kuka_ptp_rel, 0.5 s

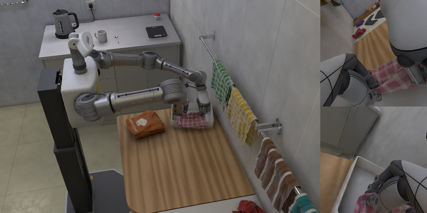R joints 100 27 -128 96 20 -9 94, 605 77 94, -1 -3 -100, 46 88 -3, 0, tips 17 42 134, 27 55 135, 5 56 136, -11 52 132. L joints 67 31 -62 67 101 -60 -49, 730 51 94, -1 -2 -100, -6 100 -2, 0, tips 17 -39 135, 25 -55 136, 6 -53 136, -11 -51 131. Torso joints 763. Base. Camera 240 -1406 1400, 12 76 -63, 98 -18 -3

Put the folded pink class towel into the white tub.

R: PTP_REL {A1 -0.07, A2 -5.88, A3 -0.91, A4 -5.54, A5 3.15, A6 1.23, A7 0.43}
L: PTP_REL {A1 -1.02, A2 0.98, A3 0.39, A4 -3.84, A5 3.13, A6 -0.77, A7 -6.09}
SET_torso({t1 0.8})
